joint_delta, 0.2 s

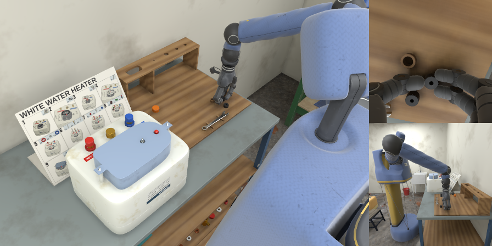R joints 105 62 -128 99 -64 3 -158, 702 -535 17, 0 1 -100, 24 -97 -1, 15, tips 0 -21 158, 15 16 160, -15 17 160. Torso joints 705. Base. Camera -84 528 1113, 50 -52 -70, -67 -74 7

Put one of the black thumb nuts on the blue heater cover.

R500500500500500500500485t500503499i500498499m500497499 B500500500
